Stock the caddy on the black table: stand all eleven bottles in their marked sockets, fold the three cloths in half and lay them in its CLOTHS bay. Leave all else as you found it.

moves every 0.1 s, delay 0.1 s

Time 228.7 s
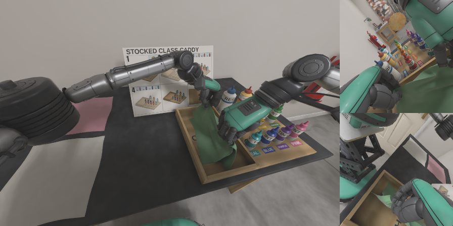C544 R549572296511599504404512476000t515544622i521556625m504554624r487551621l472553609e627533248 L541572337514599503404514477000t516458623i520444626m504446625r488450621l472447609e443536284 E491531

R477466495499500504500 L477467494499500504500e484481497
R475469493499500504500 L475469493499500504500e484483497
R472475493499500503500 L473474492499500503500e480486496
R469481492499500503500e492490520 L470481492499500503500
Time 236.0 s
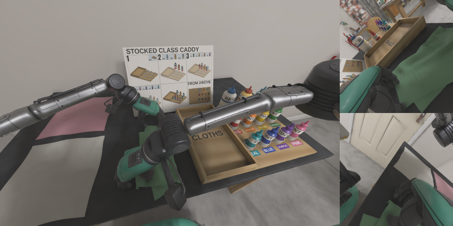C544 R479596272500600499402500480039t515519624i521573626m504574625r487574621l472577609e583528296 L485597327504600499400504501045t515483624i521424626m504424625r487423622l473421609e404550268 E491531

hold
hold
Rt500506501i500494500m500494500r500495500l500493500 L502501500t500493500i500506500m500506500r500506500l500505500
Rt500511500i500488500m500488500r500489500l500488500 L503501500t500488500i500512500m500511500r500512500l500511500
Rt500513500r500489500l500489500 L504501500t500487500i500513500m500512500r500513500l500512500
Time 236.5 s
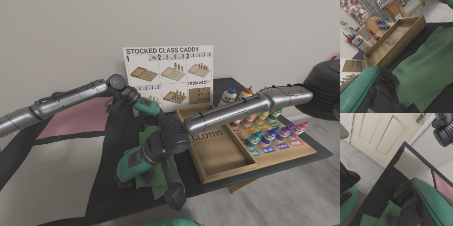C544 R480596272500600499402500480035t515520625i521570626m504570626r487571621l472572609e583528296 L485597327503600499400503501040t515482625i521427626m504427625r487427622l472424609e404550268 E491531

Rt500508498i500497499m500499499 L505501500i500506500m500505500r500506500l500507500
Rt501513497i500494498m500498499r500494500l501494500 L505502500t501498500i500503500m500502500r500505500l500505500
Rt502519495i500491498m500496499r500495500 L505502499t501491498i500505499m500502499r500506500l500507500
Rt502519495i500491498m500494499 L505502499t501483496i500508498m500505499r500506500
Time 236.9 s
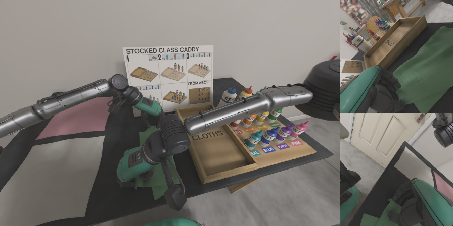C544 R480596272500600499402500480016t515531623i521561624m504563625r487560621l472562609e583528296 L487597327503600500400503501026t515478625i521437626m504436625r487437622l472435609e405550269 E491531

R500501500 L505502499t502478494i499509497m500505498
Ri500496499m500497500r500498500l500498500 L504501500i499507498m500505499r500503499l500502500
Rt500503499i500497499r500498500l500497500 Lt501492497i500505498l500502500
Rt499500501i500498500m500499500r500498500 L501499500t501495499i500504499r500502500l500502500
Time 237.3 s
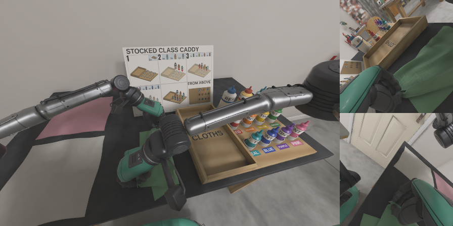C544 R480597272500600499402500480001t517542621i521557624m504558624r487557621l473559609e583528296 L488598327503600499400503501001t516460621i520445624m504442624r487443622l472441609e406550269 E491531

Rt499498501r500498500l500498500 Lt500496499m500501500r500502500l500502500
Rt499497501i500499500r500498500 Lt500499500i500503500r500502500l500502500
Rt499497501r500498500l500498500 Lt500501501i500502500r500502500l500502500
Rt500496502i500501501m500500501l500499500 Lt500503502m500500501r500502500l500502500
Rt500498501i500500501 Lt500502501i500501500
Rt500504499i500497499m500498500 Lt500495499i500504499m500502500r500502500l500502500
Rt501511497i499494498m500496499r500499500l500499500 Lt501489496i500507498m500504499
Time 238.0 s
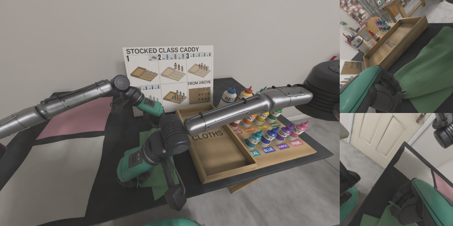C544 R479596272499600499402499480004t515538623i521556625m504558625r487554621l473556609e583528296 L488597327504600499400504501003t516462623i521446624m504443625r487447621l472445609e406550269 E491531

Rt501512495i499493497m500496498 Lt501489496m500504499
Rt501511496i499493498r500498500l500498500 Lt501489496i499508498m500503499r500501500l501501500
Rt501511496m500496499 Lr500502500l501502500
Lt501488496i499508497m500503499
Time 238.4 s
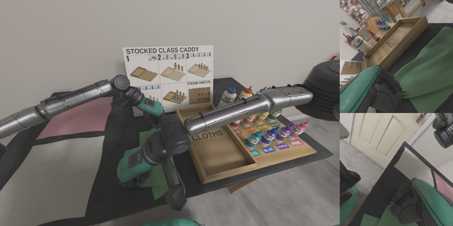C544 R480596271500600499402499480000t515541622i520555625m504556624r487552621l472554609e583528296 L488597327504600499400504501000t516461623i521446625m504446624r487449622l472447609e406550270 E491531

Rt502512496i500492497 Li500508497
Rr500499500l500499500 Li500509497r500501500l500501500
Rm500496498 Lt501487496
Lt501487495m500503499l500501500
Ri500491497 Lr500501500l500501500
R500500500 L500500500t501486495i498510496
R500498500 L500498500m501503499l500501500
